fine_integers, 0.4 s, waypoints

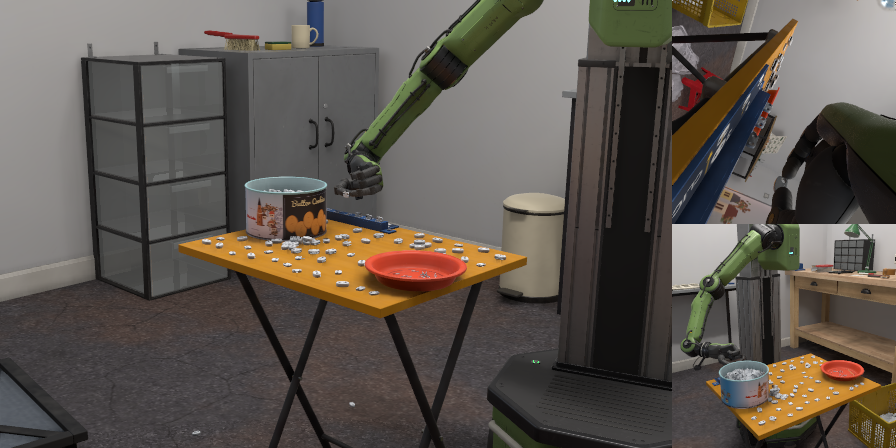R 247 -536 67, 96 -24 -17, 25 96 8, 3, tips 18 33 107, 18 59 108, 7 44 67, -10 42 59. Base. Camera 1870 223 444, -87 -42 -24, -43 90 1
24666,-53649,6685,2784,17181,-1230,346,1774,3268,10670,1820,5873,10802,684,4356,6722,-991,4168,5949,0,0,0

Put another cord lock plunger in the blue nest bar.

23560,-53650,6579,2453,16638,-1733,0,1848,3535,10521,1845,5572,10635,680,4357,6713,-992,4170,5940,-1,0,-1
